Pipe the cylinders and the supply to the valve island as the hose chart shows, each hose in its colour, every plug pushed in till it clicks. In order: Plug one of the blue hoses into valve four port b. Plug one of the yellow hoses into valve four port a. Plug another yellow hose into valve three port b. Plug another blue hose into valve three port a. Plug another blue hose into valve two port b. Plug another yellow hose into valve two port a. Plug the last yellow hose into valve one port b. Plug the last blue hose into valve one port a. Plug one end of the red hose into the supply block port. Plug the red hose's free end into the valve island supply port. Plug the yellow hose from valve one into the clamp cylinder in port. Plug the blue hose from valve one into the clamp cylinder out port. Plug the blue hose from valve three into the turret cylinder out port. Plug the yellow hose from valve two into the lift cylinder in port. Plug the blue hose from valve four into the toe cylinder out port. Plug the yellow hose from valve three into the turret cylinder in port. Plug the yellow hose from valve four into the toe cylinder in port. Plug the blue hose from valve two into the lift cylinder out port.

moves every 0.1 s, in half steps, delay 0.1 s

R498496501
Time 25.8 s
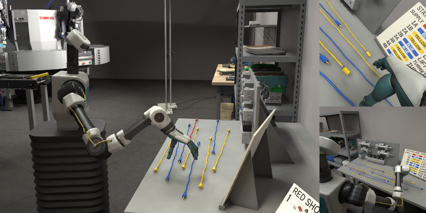C512 R526638611500600500600500506096t515488623i521606624m504606625r487607622l472604602e433629616

Rm500498500
Ri498500500m500481499r500489501l500498501
Ri496500500m500456485r500458494l502476507
Ri495500500m502446462r502437467l506446496
Rm502460457r503450448l507440468
Ri498500500m502483470l505463455
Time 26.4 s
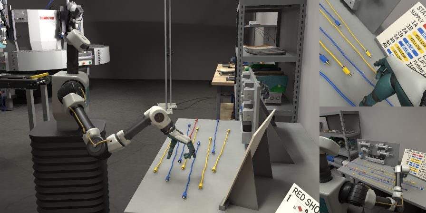C512 R526638611500600500600500506076t515488623i517605624m505552598r489549601l476561605e433629616

Rl501490465
Rm500499494l500500486
Rm500500495r500501495l500501494
R499490504
R497474503e500480500
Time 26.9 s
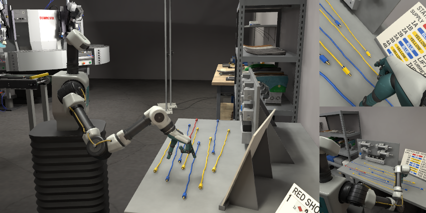C512 R526638611500600500600500506072t515488623i515605624m506543575r490540568l478539561e433629616

R498456501e500462502
R498442501e501448502
R497448503e500452506
R498454501e499454506
R500458502e497456503
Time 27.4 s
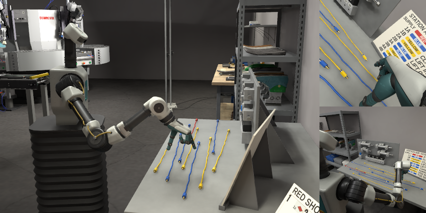C512 R526627611500600500600500506072t515488623i515606624m506543574r490540566l479539560e434620617

R500466502e495458505
R499480504e493468504
hold
hold
hold
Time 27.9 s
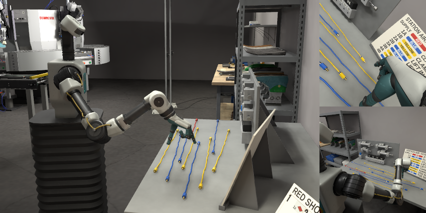C512 R526622611500600500600500506072t515488623i515606624m506543574r490540566l479539560e433611619

hold
R498492501
R495494503
R492498508500502498500
R486506515505506497500
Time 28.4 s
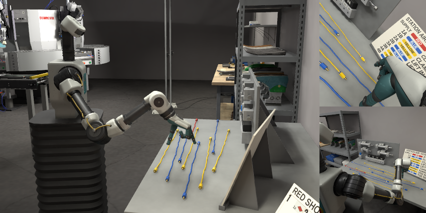C512 R526622611500600500600500506072t515488623i515606624m506543574r490540566l479539560e433611619

R477512525509510498500
R468518537511512497500
R461522550516512496500
R452522560520512495500
R446520567521512497500
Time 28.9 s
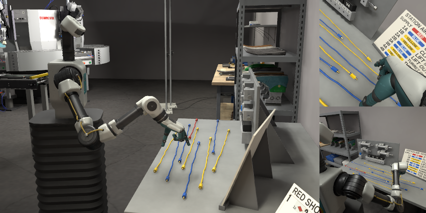C512 R519627620503599510600497496072t515488623i515606624m506543574r490540566l479539560e424617617

R439520571523512498500
R439516571525510500500
R440512567524508502500
R445506560522506502500
R454504550518504502500
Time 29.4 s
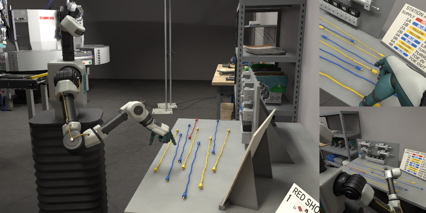C512 R504632638506595530599498486072t515488623i515606624m506543574r490540566l479539560e406622614

R468500535514502503500
R485498519
R496498507502500500500
hold
hold
